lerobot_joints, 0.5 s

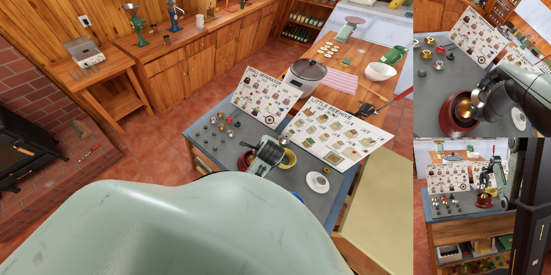R joints 10 1 139 3 -102 -2, 494 -45 200, 0 1 -100, 99 -11 0, 51, tips 19 21 149, 31 90 150, 8 90 150, -14 51 67. Torso joints 697. Base. Camera 89 34 852, 45 26 -85, 50 -87 0
{"j1.pos": 10.3, "j2.pos": 0.6, "j3.pos": 138.7, "j4.pos": 2.9, "j5.pos": -102.2, "j6.pos": -2.3, "grip.pos": 44, "thumb_x.pos": 19.5, "thumb_y.pos": 20.5, "thumb_z.pos": 148.7, "index_x.pos": 31.0, "index_y.pos": 90.5, "index_z.pos": 150.3, "middle_x.pos": 8.0, "middle_y.pos": 90.4, "middle_z.pos": 149.8, "ring_x.pos": -13.5, "ring_y.pos": 51.3, "ring_z.pos": 67.5, "t1.pos": 696.9, "forward.pos": 0.0, "left.pos": 0.0, "turn_left.pos": 0.0}

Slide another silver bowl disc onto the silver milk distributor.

{"j1.pos": 10.7, "j2.pos": 0.3, "j3.pos": 138.7, "j4.pos": 2.3, "j5.pos": -102.0, "j6.pos": -2.4, "grip.pos": 31, "thumb_x.pos": 20.4, "thumb_y.pos": 28.9, "thumb_z.pos": 147.8, "index_x.pos": 30.5, "index_y.pos": 85.8, "index_z.pos": 149.8, "middle_x.pos": 8.0, "middle_y.pos": 85.7, "middle_z.pos": 148.8, "ring_x.pos": -13.5, "ring_y.pos": 50.5, "ring_z.pos": 67.9, "t1.pos": 696.9, "forward.pos": -0.2, "left.pos": 0.0, "turn_left.pos": 0.0}
